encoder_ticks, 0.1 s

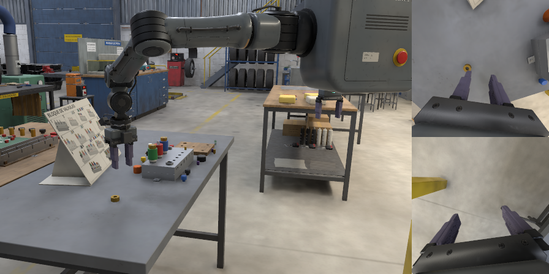R joints 101 43 -116 93 -72 7 139, 518 -289 205, 0 0 -100, 0 100 0, 94. L joints 95 93 -120 86 -64 2 -72, 299 652 114, 0 0 -100, 42 -91 0, 41. Torso joints 536. Base. Camera -891 730 485, 93 -29 -23, -29 -96 2
3198,2542,733,3107,1233,2128,3631,94,3123,3106,679,3023,1316,2069,1229,41,536,0,0,2048

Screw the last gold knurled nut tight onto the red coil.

3198,2541,733,3107,1232,2129,3630,94,3087,3123,658,2994,1374,2090,1445,41,536,0,0,2048
